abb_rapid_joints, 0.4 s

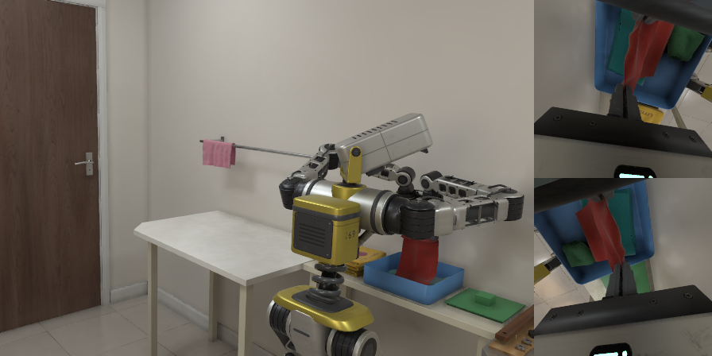R joints 96 30 -88 105 83 -91 -10, 459 -88 201, 24 -2 -97, 96 -10 24, 2. L joints 111 17 -106 96 96 -74 -19, 469 17 201, 24 -3 -97, -97 10 -24, 3. Torso joints 398. Base. Camera -1133 -798 649, 71 69 -16, 70 -71 4
T_ROB_R: MoveAbsJ [96.5,30.5,-87.8,105.2,82.9,-91.4,-9.8], vmax, fine, tool0;
T_ROB_R: g_MoveTo 2.3;
T_ROB_L: MoveAbsJ [111.5,16.9,-106.3,95.6,96.5,-73.9,-18.7], vmax, fine, tool0;
T_ROB_L: g_MoveTo 3.5;
Set_torso [397.9];
Set_base [0.0,0.0,0.0];

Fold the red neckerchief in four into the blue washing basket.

T_ROB_R: MoveAbsJ [97.6,30.1,-89.1,103.5,82.5,-90.3,-11.0], vmax, fine, tool0;
T_ROB_R: g_MoveTo 3.2;
T_ROB_L: MoveAbsJ [111.5,16.3,-106.3,94.1,95.6,-73.7,-19.4], vmax, fine, tool0;
T_ROB_L: g_MoveTo 3.6;
